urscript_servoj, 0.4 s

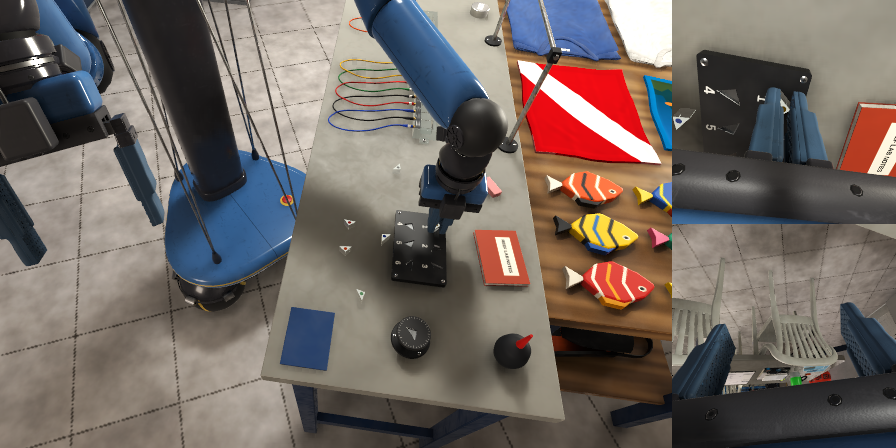R joints 11 22 123 0 -113 4, 569 -313 311, 51 -10 -85, 26 97 4, 94. L joints -9 43 37 0 -79 -36, 652 129 25, 0 0 -100, 71 71 0, 9. Torso joints 722. Camera 854 -272 623, -43 36 -83, 61 79 3
servoj([0.1961, 0.3811, 2.1460, -0.0012, -1.9793, 0.0727]) # right
rq_move(0) # right
servoj([-0.1508, 0.7440, 0.6383, -0.0019, -1.3786, -0.6325]) # left
rq_move(230) # left
set_torso([0.722])

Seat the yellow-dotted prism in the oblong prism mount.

servoj([0.1971, 0.3815, 2.1467, 0.0004, -1.9804, 0.0732]) # right
servoj([-0.1508, 0.7411, 0.6374, -0.0024, -1.3753, -0.6321]) # left
rq_move(197) # left
